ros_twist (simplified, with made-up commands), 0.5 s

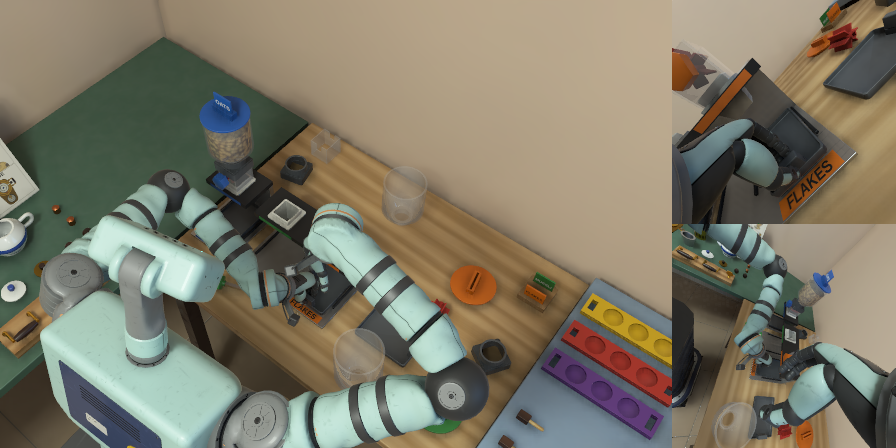R 364 -134 402, -14 -18 -97, 58 78 -23, 46, tips 13 10 104, 18 69 105, 3 69 105. L 484 -4 34, 10 -2 -99, -99 8 -10, 7, tips 12 -28 104, 17 -48 105, 3 -48 105. Base. Camera -175 -559 1478, 48 35 -80, 58 -82 -1

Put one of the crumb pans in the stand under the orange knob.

right_twist: {linear: {x: 0.000, y: 0.000, z: 0.000}, angular: {x: 0.00, y: 0.00, z: 0.00}}
right_gripper: {position: 0.046}
right_thumb: {thumb_x: 0.000, thumb_y: 0.000, thumb_z: 0.000}
right_index: {index_x: 0.000, index_y: 0.000, index_z: 0.000}
right_middle: {middle_x: 0.000, middle_y: 0.000, middle_z: 0.000}
left_twist: {linear: {x: 0.000, y: 0.000, z: 0.000}, angular: {x: 0.00, y: 0.00, z: 0.00}}
left_gripper: {position: 0.014}
left_thumb: {thumb_x: -0.001, thumb_y: 0.035, thumb_z: 0.009}
left_index: {index_x: 0.002, index_y: -0.028, index_z: 0.009}
left_middle: {middle_x: -0.002, middle_y: -0.018, middle_z: 0.006}
cmd_vel: {linear: {x: 0.000, y: 0.000}, angular: {z: 0.000}}
